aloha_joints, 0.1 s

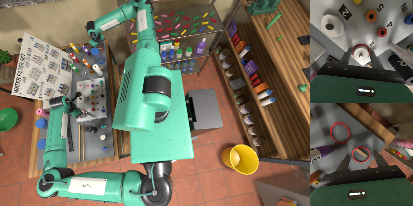R joints 94 92 -115 94 -98 60 -137, 452 -680 929, 15 -8 -98, -62 -78 -3, 75. L joints 83 -2 -98 77 -95 80 -56, 545 -147 953, -1 0 -100, -69 73 1, 58. Torso joints 718. Base. Camera 65 118 1836, -1 -31 -95, -100 8 -1
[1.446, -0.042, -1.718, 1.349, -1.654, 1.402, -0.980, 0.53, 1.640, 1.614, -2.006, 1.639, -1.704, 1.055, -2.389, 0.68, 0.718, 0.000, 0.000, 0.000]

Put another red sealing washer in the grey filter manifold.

[1.444, -0.042, -1.719, 1.349, -1.655, 1.400, -0.979, 0.48, 1.641, 1.615, -2.005, 1.640, -1.703, 1.058, -2.389, 0.48, 0.718, 0.000, 0.000, 0.000]
